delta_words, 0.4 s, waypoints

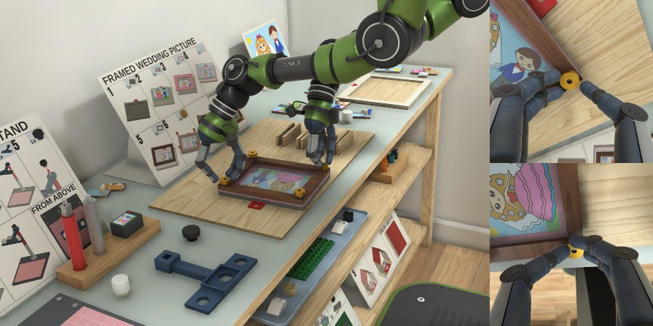R 127 628 1274, 0 100 0, 49 0 87, 7, tips 0 -10 141, 12 7 143, -12 22 147. L -99 629 1239, 0 100 -1, -94 0 -34, 22, tips 0 19 144, 12 -22 147, -12 -17 145. Base. Camera 684, -3 44 90, 100 8 0

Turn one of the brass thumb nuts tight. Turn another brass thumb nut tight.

R right 1 up 27 near 1 ccw 7 open 24t500487503i500520504m500502500 L left 4 up 31 near 6 tipaway 3 ccw 12 tipright 1 open 10t500506501i500497500m500494501 B500500500
